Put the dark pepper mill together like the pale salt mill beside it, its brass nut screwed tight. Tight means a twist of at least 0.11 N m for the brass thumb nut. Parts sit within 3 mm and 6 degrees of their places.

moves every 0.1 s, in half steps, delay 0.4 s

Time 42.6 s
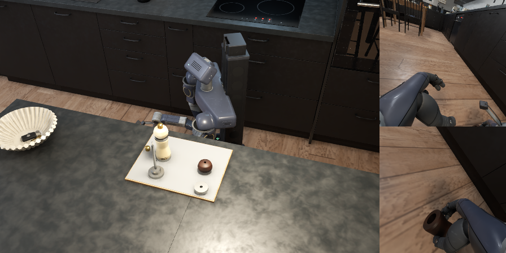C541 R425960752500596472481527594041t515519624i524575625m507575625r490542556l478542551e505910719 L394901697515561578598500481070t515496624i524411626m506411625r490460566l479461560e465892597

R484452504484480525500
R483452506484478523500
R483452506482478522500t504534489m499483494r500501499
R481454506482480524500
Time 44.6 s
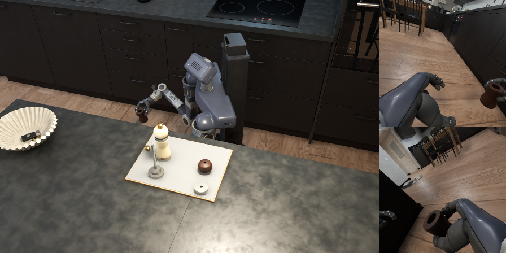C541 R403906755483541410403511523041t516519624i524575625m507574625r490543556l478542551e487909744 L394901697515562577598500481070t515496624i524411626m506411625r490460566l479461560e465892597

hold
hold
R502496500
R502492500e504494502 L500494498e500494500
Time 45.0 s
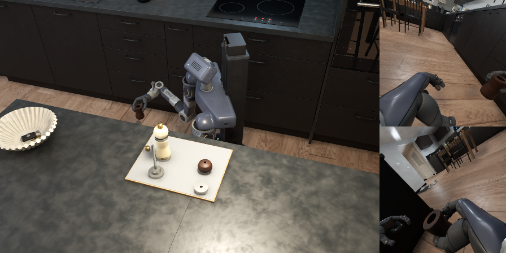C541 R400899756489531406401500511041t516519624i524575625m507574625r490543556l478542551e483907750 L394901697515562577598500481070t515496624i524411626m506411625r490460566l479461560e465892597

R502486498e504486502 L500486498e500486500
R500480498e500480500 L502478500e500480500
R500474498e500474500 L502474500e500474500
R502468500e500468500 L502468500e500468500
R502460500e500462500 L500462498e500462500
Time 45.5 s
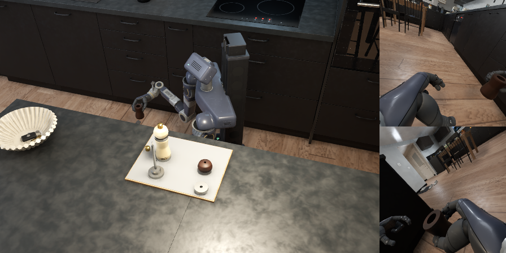C541 R400898756489531406401500512041t516519624i524575625m507574625r490543556l478542551e483906750 L394900697515561577598500481070t515496624i524411626m506411625r490460566l479461560e465891597

R500456498e498460500 L500456498e500460500
R500450498e498460502 L500452498e498458500
R502448500e498460504 L502448500e496458500
R502454500e500460502 L502454500e498460500
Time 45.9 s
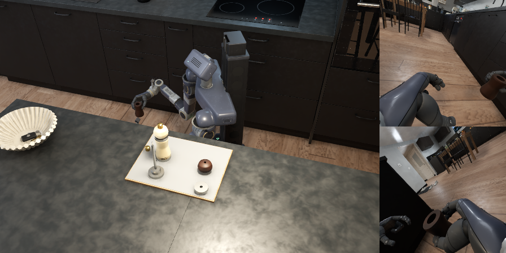C541 R400893756489531406401500512041t516519624i524575625m507574625r490543556l478542551e483901750 L394895697515561577598500481070t515496624i524411626m506411625r490460566l479461560e465886597

R500458500e500460500 L502458500e500460500
R500458500e500460500 L500460500e500460500
R502458500e500460500 L500460498e500460500
R502458498e500460500 L500458498e500460500
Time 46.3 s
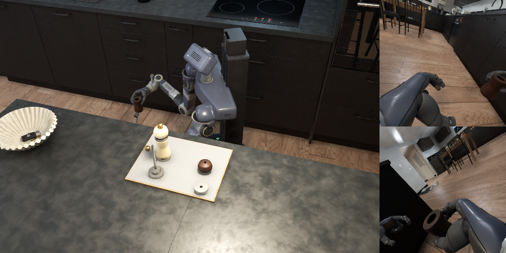C541 R400882756489531406401500512041t516519624i524575625m507574625r490543556l478542551e483892750 L394884697515562577598500481070t515496624i524411626m506411625r490460566l479461560e464876597

R502460498e500460498 L502460498e500460500
R500460498e500460500 L502460500e500460500
R500458500e500460502 L502458500e500460500
R502458500e500460500 L500458498e500460500
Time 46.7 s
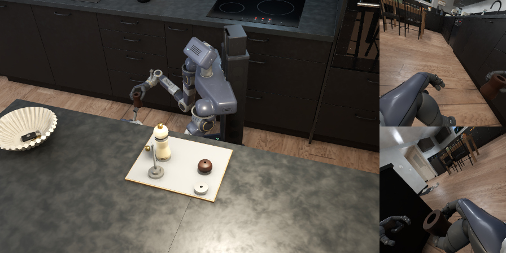C541 R400873756489531406401500512041t516519624i524575625m507574625r490543556l478542551e483883750 L394875697515562577598500481070t515496624i524411626m506411625r490460566l479461560e464867597

R502460498e500460500 L500460498e500460500
R500456498e500460500 L502458498e500460500
R502456500e498460500 L502458500e500460500
R502458500e500460500 L502460500e500460500
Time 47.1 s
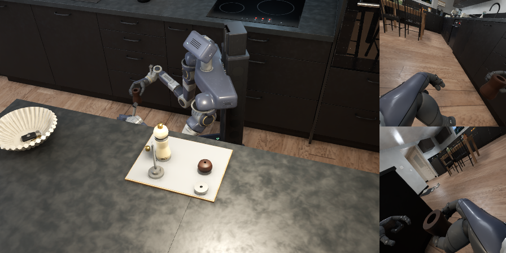C541 R400864756489531406401500512041t516519624i524575625m507574625r490543556l478542551e483874750 L394866697515561577598500481070t515496624i524411626m506411625r490460566l479461560e464858597

R500460498e500460500 L502460500e500460500
R500460498e500460500 L500460498e500460500
R502456498e500460500 L500456498e500460500
R502456500e500460500 L502458498e500460500
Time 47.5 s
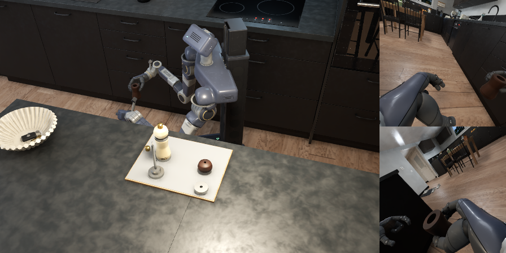C541 R400855756489531406401500512041t516519624i524575625m507574625r490543556l478542551e483865750 L394857697515561577598500481070t515496624i524411626m506411625r490460566l479461560e464849597

R502458500e500460500 L502460500e500460500
R502460498e500460500 L502460500e500460500
R502458498e500460500 L502458498e498460500
R502458500e498460500 L502458498e500460500
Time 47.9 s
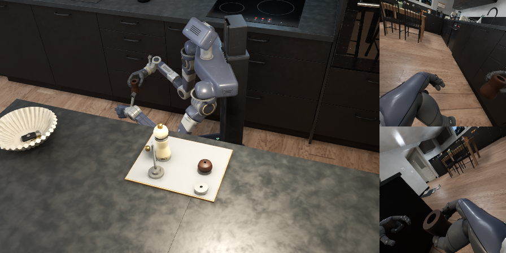C541 R400846756489531406401500512041t516519624i524575625m507574625r490543556l478542551e483856750 L394848697515561577598500481070t515496624i524411626m506411625r490460566l479461560e464841597

R502460500e500460500 L502460498e500460500
R500458498e500460500 L502460500e500460500
R500460498e500460500 L500460498e500460500
R502458498e500460500 L500458498e500460500
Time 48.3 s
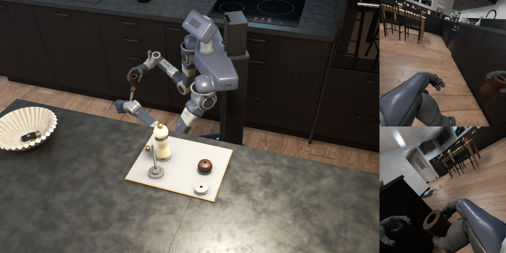C541 R400837756489531406401500512041t516519624i524575625m507574625r490543556l478542551e483847750 L394839697515562577598500481070t515496624i524411626m506411625r490460566l479461560e464832597

R502458498e500460500 L502458498e500460500
R502458500e500460500 L502458500e500460500
R502456500e498460502 L502458500e498458500
R502458498e500460500 L502460498e500460500
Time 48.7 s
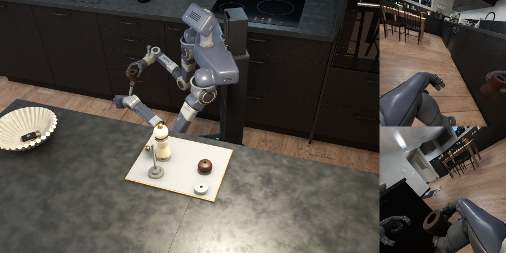C541 R400829756489531406401500512041t516519624i524575625m507574625r490543556l478542551e483838750 L394831697515562577598500481070t515496624i524411626m506411625r490460566l479461560e464823597

R502460498e500460500 L502460498e500460500
R502460498e500460500 L502460498e500460500
R500458498e498460500 L502458498e500460500
R500456498e498460502 L502458498e500460500
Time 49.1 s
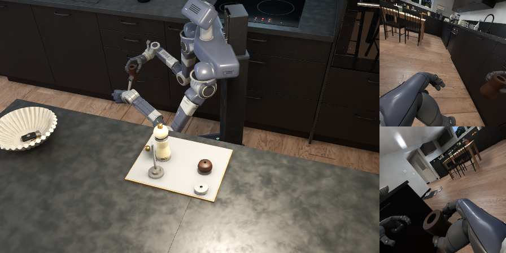C541 R400819756489531406401500512041t516519624i524575625m507574625r490543556l478542551e483829750 L394821697515561577598500481070t515496624i524411626m506411625r490460566l479461560e464814597

R502458500e500460502 L502458498e498460500
R502460500e500460500 L502462500e500460500
R502464498e500460498 L502466500e502462502
R502472498t505534489m499484495e502462498 L502472498e504464502
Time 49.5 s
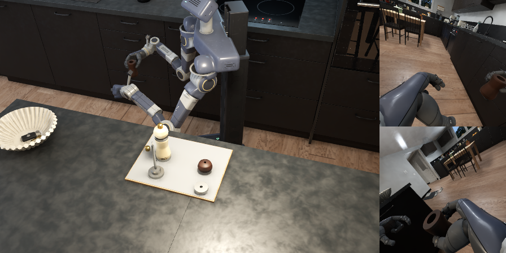C541 R400811756489531406401500512041t516519624i524575625m507574625r490543556l478542551e483820750 L394813697515562577598500481070t515496624i524411626m506411625r490460566l479461560e464805597

R502478498e502472498 L502478498e502474500
R502482498e500484500 L502484498e500484500
Re498494500 L502490498
R502494498
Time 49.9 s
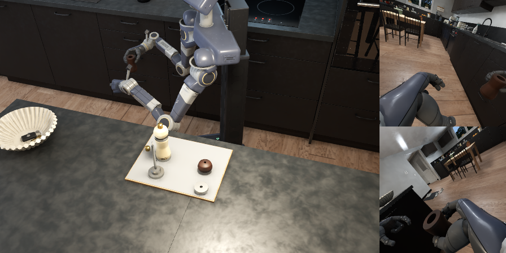C541 R400802756489531406401500512041t516519624i524575625m507574625r490543556l478542551e483811750 L394804697515562577598500481070t515496624i524411626m506411625r490460566l479461560e465796597

hold
hold
hold
R502494500t502534489 L502494500
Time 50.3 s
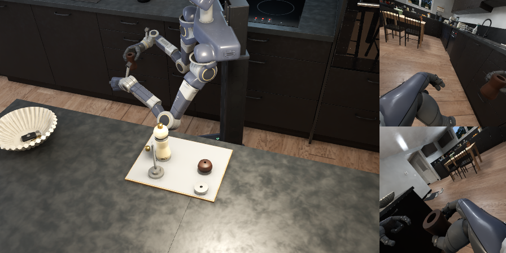C541 R400799756489531406401500512041t517519624i524575625m506574625r490543556l478542551e483807750 L394801697515562577598500481070t515496624i524411626m506411625r490460566l479461560e465792597

R502488500e500490502 L502488500e498488500
R502480498e500480500 L502480498e500480500
R502472498e500474500 L502474498e500474500
R502466498e500468500 L502468498e500468500
R502460498e500462500 L502462498e500462500
R502456498e498458502 L502456498e498458500
